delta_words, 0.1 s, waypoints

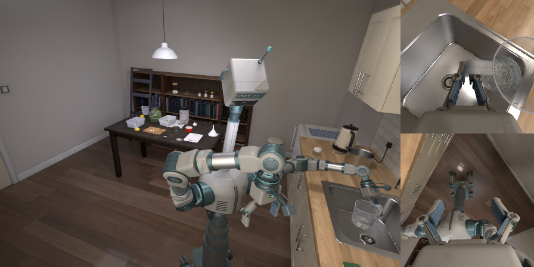R 200 494 479, 0 100 0, -92 0 -40, 96. L 950 782 814, 12 70 -71, -98 -4 -20, 6. Base. Camera 1022, 1 40 92, 100 -3 0

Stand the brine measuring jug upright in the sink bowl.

R left 1 tipaway 0 L right 7 down 40 near 2 cw 1 tipleft 1 close 6 B500500500
